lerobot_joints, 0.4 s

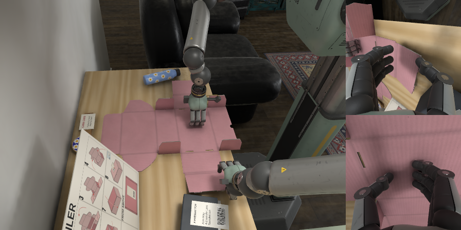R joints 62 16 -104 87 -66 -26 69, 411 -43 20, 0 0 -100, 0 100 0, 37, tips 0 -29 144, 23 25 146, 0 25 146, -23 25 146. L joints 61 71 -109 102 -32 13 24, 357 289 63, -1 -55 -84, 1 84 -55, 44, tips 0 34 146, 23 -28 147, 0 -28 147, -23 -28 147. Torso joints 872. Base. Camera 618 733 852, -10 -69 -72, -99 11 3
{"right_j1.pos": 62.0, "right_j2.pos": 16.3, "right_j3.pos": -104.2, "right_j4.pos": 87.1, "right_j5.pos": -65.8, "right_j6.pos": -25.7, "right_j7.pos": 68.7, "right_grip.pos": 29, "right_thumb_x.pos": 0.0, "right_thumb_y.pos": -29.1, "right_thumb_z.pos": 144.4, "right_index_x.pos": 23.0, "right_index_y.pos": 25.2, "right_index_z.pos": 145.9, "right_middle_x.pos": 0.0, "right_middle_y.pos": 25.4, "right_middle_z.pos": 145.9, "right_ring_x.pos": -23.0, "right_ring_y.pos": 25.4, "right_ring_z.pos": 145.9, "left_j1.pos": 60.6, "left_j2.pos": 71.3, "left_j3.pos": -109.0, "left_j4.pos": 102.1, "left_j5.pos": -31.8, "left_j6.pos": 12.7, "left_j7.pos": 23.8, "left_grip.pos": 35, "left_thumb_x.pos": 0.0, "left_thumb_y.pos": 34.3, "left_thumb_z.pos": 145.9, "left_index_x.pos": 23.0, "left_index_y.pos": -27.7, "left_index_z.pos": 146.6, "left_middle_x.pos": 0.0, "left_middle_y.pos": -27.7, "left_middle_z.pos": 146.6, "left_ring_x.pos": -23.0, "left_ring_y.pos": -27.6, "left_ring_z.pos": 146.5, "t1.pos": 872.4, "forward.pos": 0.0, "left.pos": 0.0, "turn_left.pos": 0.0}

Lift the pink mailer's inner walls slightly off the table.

{"right_j1.pos": 61.3, "right_j2.pos": 16.3, "right_j3.pos": -104.7, "right_j4.pos": 86.1, "right_j5.pos": -64.6, "right_j6.pos": -25.5, "right_j7.pos": 67.3, "right_grip.pos": 31, "right_thumb_x.pos": 0.0, "right_thumb_y.pos": -28.6, "right_thumb_z.pos": 144.8, "right_index_x.pos": 23.0, "right_index_y.pos": 26.4, "right_index_z.pos": 146.3, "right_middle_x.pos": 0.0, "right_middle_y.pos": 27.1, "right_middle_z.pos": 146.8, "right_ring_x.pos": -23.0, "right_ring_y.pos": 27.1, "right_ring_z.pos": 146.8, "left_j1.pos": 62.9, "left_j2.pos": 72.8, "left_j3.pos": -106.6, "left_j4.pos": 109.3, "left_j5.pos": -35.1, "left_j6.pos": 9.6, "left_j7.pos": 27.9, "left_grip.pos": 26, "left_thumb_x.pos": 0.0, "left_thumb_y.pos": 22.5, "left_thumb_z.pos": 143.5, "left_index_x.pos": 23.0, "left_index_y.pos": -27.5, "left_index_z.pos": 146.9, "left_middle_x.pos": 0.0, "left_middle_y.pos": -27.5, "left_middle_z.pos": 146.9, "left_ring_x.pos": -23.0, "left_ring_y.pos": -27.5, "left_ring_z.pos": 146.9, "t1.pos": 871.4, "forward.pos": 0.1, "left.pos": -0.1, "turn_left.pos": 0.0}
